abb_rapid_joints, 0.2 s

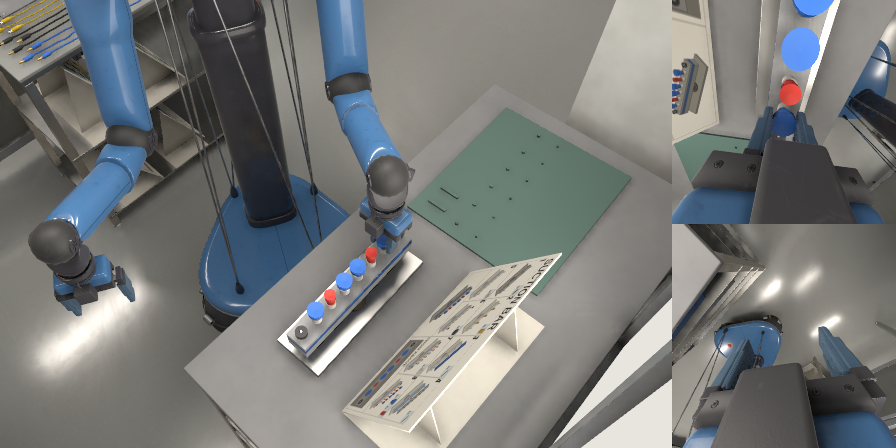R joints 24 9 105 0 -114 -24, 445 -377 144, 0 0 -100, 0 -100 0, 94. L joints -3 7 104 0 -111 -55, 469 195 127, -1 0 -100, -85 -53 1, 32. Torso joints 743. Base. Camera 1078 -38 1207, -53 12 -84, 27 96 -4
T_ROB_R: MoveAbsJ [24.0,8.9,104.7,0.1,-113.5,-23.9], vmax, fine, tool0;
T_ROB_R: g_MoveTo 94.0;
T_ROB_L: MoveAbsJ [-3.0,6.9,104.1,0.1,-111.3,-54.9], vmax, fine, tool0;
T_ROB_L: g_MoveTo 31.5;
Set_torso [743.1];
Set_base [0.0,0.0,0.0];

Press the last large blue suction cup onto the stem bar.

T_ROB_R: MoveAbsJ [24.0,9.0,104.6,0.1,-113.5,-23.9], vmax, fine, tool0;
T_ROB_L: MoveAbsJ [-3.0,7.0,103.9,0.1,-111.1,-54.9], vmax, fine, tool0;
T_ROB_L: g_MoveTo 0.4;
